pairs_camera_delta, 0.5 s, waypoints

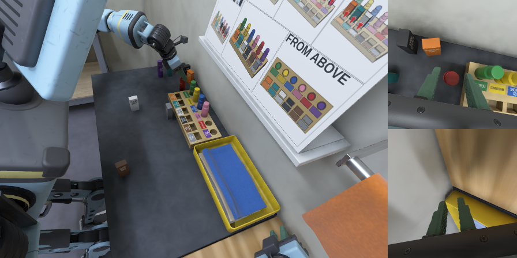R 229 284 540, 35 -11 93, -72 60 34, 20. L -50 -250 921, 39 46 80, 35 73 -59, 43. Base. Camera 1440, 9 -64 -77

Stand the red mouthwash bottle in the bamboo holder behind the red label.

R: position x=+0 y=+0 z=+0 | L: position x=-3 y=+13 z=+15 rotation rx=+0.1 ry=+0.0 rz=+0.1 | base forward=+0 left=+0 turn_left=+0.0
